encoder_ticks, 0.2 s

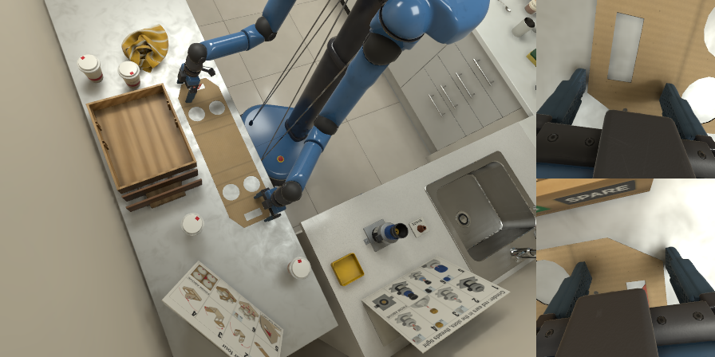R joints -4 11 87 0 -80 7, 573 -180 898, 31 3 -95, -5 -100 -5, 94. L joints 34 12 86 13 -85 -36, 504 442 898, 31 -6 -95, -5 -100 5, 94. Torso joints 789. Base. Camera 818 558 2145, -30 -17 -94, -86 46 19
2003,2172,3037,2052,1142,2133,94,2434,2180,3026,2193,1085,1637,94,789,0,0,2048

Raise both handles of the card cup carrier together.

1997,2174,3029,2052,1148,2139,94,2429,2178,3026,2192,1089,1642,94,789,0,0,2048
